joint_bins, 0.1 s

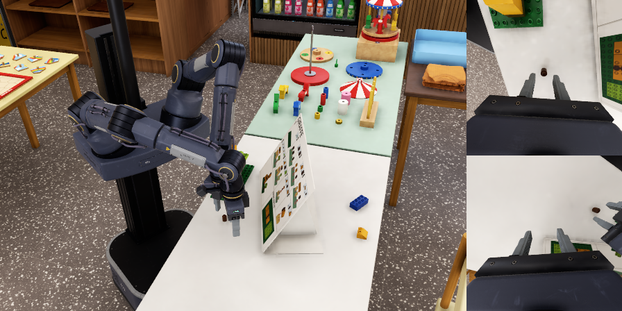R joints -6 73 26 47 -46 74 -29, 636 -36 135, 0 0 -100, -88 47 0, 52. L joints -16 62 4 91 -37 39 -16, 481 33 53, 0 0 -100, 91 42 0, 36. Torso joints 550. Base. Camera 1469 -619 1118, -66 47 -58, 61 79 -5

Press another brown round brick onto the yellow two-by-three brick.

128 128 128 128 128 128 128 120 128 128 128 128 128 128 128 83 128 128 128 128
